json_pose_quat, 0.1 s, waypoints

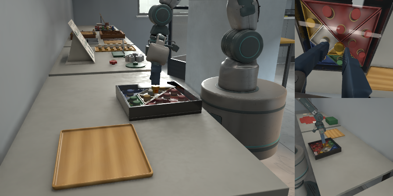R 371 -76 101, 6 -1 -100, 35 94 1, 42. Base. Camera 819 847 394, -39 -86 -33, -91 41 0
{"arm": {"position": [0.371, -0.076, 0.101], "rotation": [0.030, 0.179, 0.983, 0.001], "gripper": 0.042}, "base": [0.000, 0.000, 0.000]}

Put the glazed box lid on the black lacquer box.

{"arm": {"position": [0.370, -0.076, 0.123], "rotation": [0.027, 0.181, 0.983, 0.002]}, "base": [0.000, -0.001, 0.000]}
